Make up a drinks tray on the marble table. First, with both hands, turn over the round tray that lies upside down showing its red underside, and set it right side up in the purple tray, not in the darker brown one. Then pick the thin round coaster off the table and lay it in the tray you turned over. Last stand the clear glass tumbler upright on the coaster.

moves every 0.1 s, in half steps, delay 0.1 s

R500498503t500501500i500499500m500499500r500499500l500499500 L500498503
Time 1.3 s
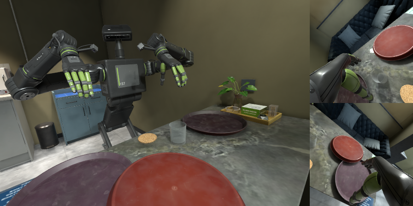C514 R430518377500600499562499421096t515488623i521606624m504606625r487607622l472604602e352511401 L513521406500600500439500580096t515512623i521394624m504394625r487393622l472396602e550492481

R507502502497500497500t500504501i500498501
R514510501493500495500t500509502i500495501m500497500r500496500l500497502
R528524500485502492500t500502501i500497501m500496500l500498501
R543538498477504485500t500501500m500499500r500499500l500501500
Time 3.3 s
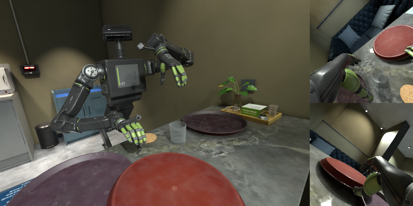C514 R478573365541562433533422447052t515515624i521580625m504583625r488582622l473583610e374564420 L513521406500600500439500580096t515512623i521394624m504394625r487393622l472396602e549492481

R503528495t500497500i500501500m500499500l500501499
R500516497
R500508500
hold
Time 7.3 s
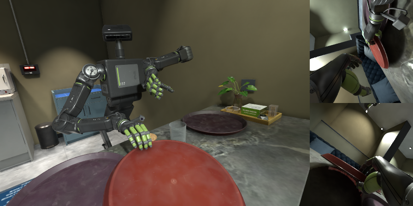C514 R482564355542562434534421448023t516533622i521570625m504571625r488570621l472570609e378559412 L506529392570547446565492576076t515498625i521406626m504408625r488408621l472406608e547484481

R478418495503492500500 L496506495501526476500t500499500i500501500m500501500
R472410492501490502500t501512497i499489498m500496499r500498500l500498500e461438463 L496504495501526476500t500492500i500503500m500502500r500502500l500502501
R466406484501488502500m500496499r500498500e452424462 L496504495502528475500t500498500i500501500m500501500
R465408477501484502500i500490498m500496499l500498500e447418468 L496506495501528476500t500491500i500506500m500503500r500503500l501502501
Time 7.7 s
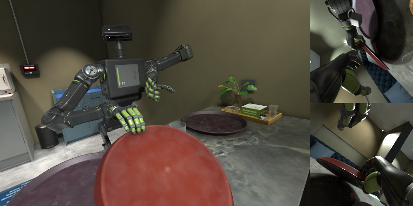C514 R477546353547562437537422450015t516538621i521567624m504568624r488568621l472568609e369546404 L504530390565534432576478561070t515494625i521408625m504410625r488410621l472409609e548482482

R470414468500482500500t501510497i500489497m501495499r500498500l500498500e451416473 L498506494501526476500t500499500i500501500m500501500
R476424462500482500500l500498500e464422478 L498506494501526476500t500493500i500504500m500503500r500502500l500502500
R484444466500486500500i499490497m500496499r500498500l500498500e476444487 L498504494501526476500t500503500l500501500
R494462477498490501500r500498500l500498500e489464491 L500504494501526476500t500502500i500503500m500503500r500502500l500501500
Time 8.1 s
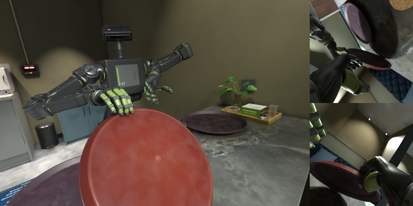C514 R472529346554562444543422455009t516540621i521563624m505565624r488566621l472566609e361531400 L503532388555523420581462545062t515489625i521412625m504412625r488412621l473411609e548480484

R498476486500494503500e495480494 L500504494502526475500i500502500
R499484493500496500500t501508498i500491497m500497499r500498500e497488497 L498504494502526475500t500502500i500499500m499500500r500503500l500502500
Rl500499500e499494498 L496504493502526477500t500495500i500503500m500501500
R498496501r500498500 L498504494501526476500t500498500m500503500r500502500l500502500
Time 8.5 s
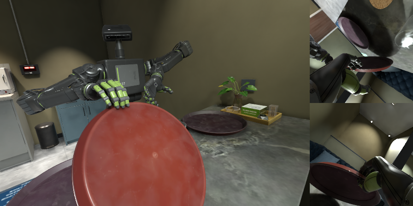C514 R471525342557562446546422458007t516541621i520562624m504563623r488564621l472564609e361528399 L502533385541515410580446528063t515492625i521414626m504414625r488415621l473413609e547476484

Rt501509497i500491497m500497499l500499500 L498504494501526476500t500495500m500502500
Rr500498499 L499502493501526476500t500499500i500502500m500503500r500502500l500502500
Rr500497499 L499504493502526475500t500494500i500504500
L499504493502526475500t500499500i500502500m500503500r500503500l500502500
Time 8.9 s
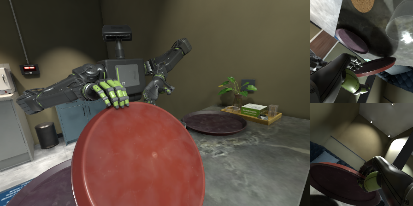C514 R471525342557562446545422458007t516541621i521562624m504563623r488563621l472563609e361528399 L501534383524509403572432512056t515488625i521417625m504417625r488417621l473415609e544471484

Rr500498500 L498504494502526477500t500494499i500504500
L498502491500524479500t500501500i500501500l500501500
Rr500498499 L500502482500516484500i501500500
Rr500497499 L501500473501510492500i500499500
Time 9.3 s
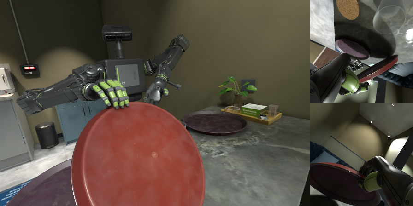C514 R471525342557562446545422458007t516540621i521562624m504563623r487563621l472563609e361528399 L500535380507507401560420499049t515484624i521421626m504419625r488419621l473417609e540468481

Rl500499500 L502500477
L500498487
Ri500491498 L501498492
L501498492
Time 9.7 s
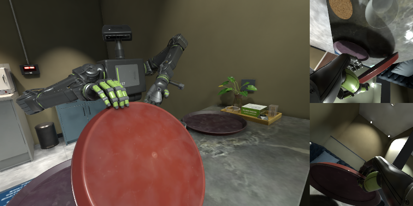C514 R471525342557562446545421458007t516540621i521562624m504563623r487563621l472563609e361528399 L500536375504507400558419497051t515486625i521420626m504419625r488419621l473417609e538468479

hold
Rm500497500 L500498500
L501496502499500498500
Rt500510497i499491497
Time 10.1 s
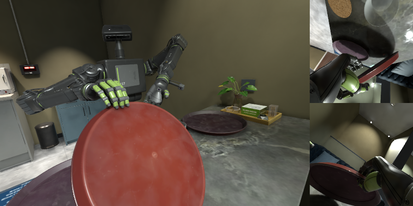C514 R471525342557562446545421458007t516540621i521561624m504563624r487563621l472562609e361528399 L500536374505507400558419497051t515486625i521420626m504419625r488419621l473417609e537469478

Ri499490497l500499500
hold
L500496506
R500498506 L501496507
hold
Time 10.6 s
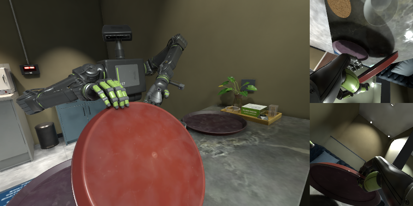C514 R471525342557562446545421458007t515540622i520561625m504562624r487563621l472562609e361528399 L500536374505507400558419497051t515486625i521420626m504419625r488419621l473417609e537468478

R500498503
hold
Rt501512497m501496499r501497499
L500498497m500501500
L500502487498500501500
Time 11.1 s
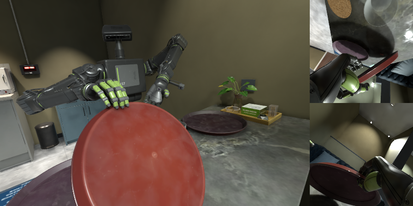C514 R471525343557562446545421458008t515539623i520561625m504562624r488563621l472561609e361528399 L500535374504507400558419497051t515486625i521420626m504419625r488419621l473417609e537468478

L499506477497500503500t500497500i500502500r499502500l500502500
L498506470495502504500t500492499i500504500m500502500
L499504464495502504500t500495500i500505500m500505500r500505500l500505500
L501504460t500494499m500503500
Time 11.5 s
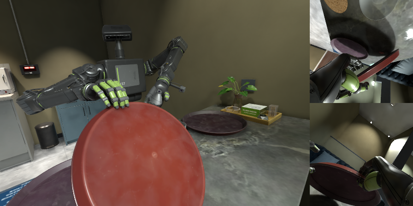C514 R471525342557562446545421458008t515539623i520561625m505562624r488563621l472561609e361528399 L500537367504505400560420498043t515481624i521424626m504422625r487421621l472420609e536474474

L502500465498500501500t500498500i500504500m500504500r500504500l500504500
L501498473t500496500m500501500r500504500l500503500
L500498482t500490498i500506499m500503499r500504500l500504500
L503498487t500498500i500502500m500501500
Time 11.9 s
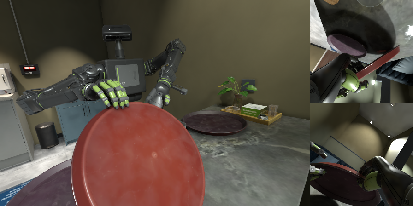C514 R471525342557562446545421458008t515539623i520561625m505562624r488563621l472561609e361528399 L500537360504504400560420499034t515476624i521428625m504425625r488427621l472425609e533477470

L502498493t500492498i500506499m500504499
Lt500505501i500499500m500502500
hold
L501498504t500500502i500503501m500504501r500505500l500505500
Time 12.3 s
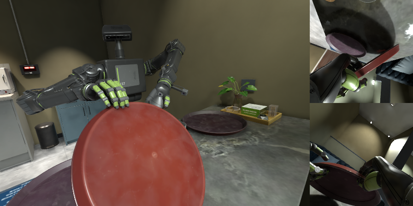C514 R471525342557562446545421458008t515539623i520561625m505562624r488563621l472561609e361528399 L500538359503504400560420499031t515475624i521430625m504428625r488428621l472426609e532477469

Rt502513495l500499500 Lt500497501i500503501
Lt500495500i500505500m500504500r500505500l500505500
Lt500494500i500507500m500505500r500505500l500505500
Lt500495500m500505500r500505500l500505500
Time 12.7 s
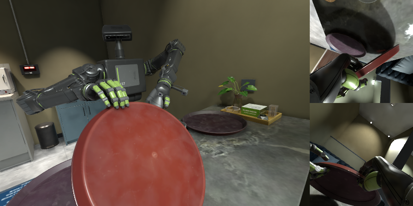C514 R471525342557562446545421458007t516540622i521561625m505562624r488563621l472561609e361528399 L500538359504504400560420499022t515471625i521435626m504433625r488434622l472432609e532477469

Lt500495500i500506500m500505500r500505500l500505500
Rt501511496r500496498 Lt500494500i500507500m500505500r500505500l500505500
Lt500495500i500506500m500505500r500505500l501500500
Lt500499500i500507500m500505500r500505500
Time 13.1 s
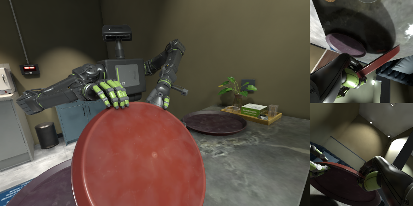C514 R471525342557562446545421458007t516540622i521561625m505562624r488562621l472561609e361528399 L500538359504504400560420499009t515466625i521444626m504440625r488441622l472437609e532477469

Li500506499m500505500r500505500l500499500
Li500502499m500505500r500505500
Rr500498499 Lm500505500r500505500
Lm500505499r500504500
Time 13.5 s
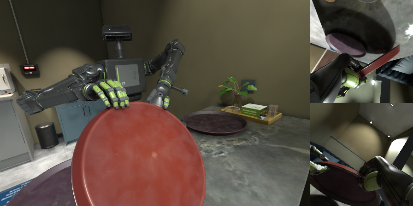C514 R471525342557562446545421458007t516540622i520561625m505562624r488562620l472561609e361528399 L500538359504504400560420499006t515467625i521446626m504446626r487446622l472436609e532477469

Lt500488497i500506499m500501499r500502499l500501500
Lt501479493i499510497m500502498r500503499l500502500
Lt502473490i499513495m500504497r501504498
Lt503475490l501502499
